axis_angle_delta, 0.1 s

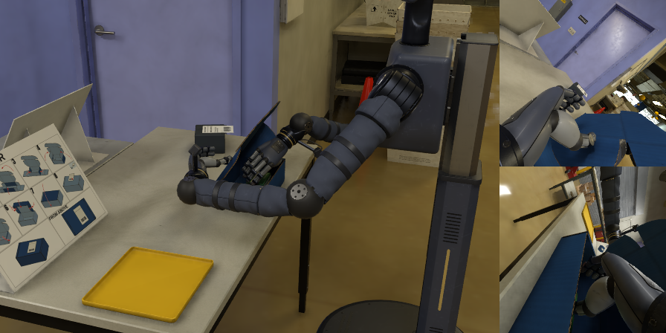R 473 55 819, 59 12 -80, 3 99 16, 60, tips 14 9 125, 21 84 125, 4 84 125, -13 86 122, -28 87 109. L 550 164 927, -44 -90 -3, -89 44 -5, 58, tips 16 -12 124, 21 -85 125, 4 -85 125, -13 -86 122, -27 -87 109. Base. Camera -48 1661 1572, 29 -87 -39, -95 -32 1

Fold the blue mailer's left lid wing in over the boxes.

right position: 0.0 -0.1 -1.0; rotation: 0.66 0.75 0.01 1.5; gripper: 6.3; thumb: 1.7 -0.2 0.0; index: 0.0 0.0 0.0; middle: 0.0 0.0 0.0; ring: 0.0 0.0 0.0; little: 0.0 -0.1 0.0
left position: -1.4 -1.8 0.3; rotation: 0.11 -0.79 -0.61 5.8; gripper: 6.3; thumb: -0.1 0.5 0.0; middle: 0.0 0.0 0.0; ring: 0.0 0.0 0.0; little: -0.1 0.0 0.0
base: 0.0 0.0 0.0
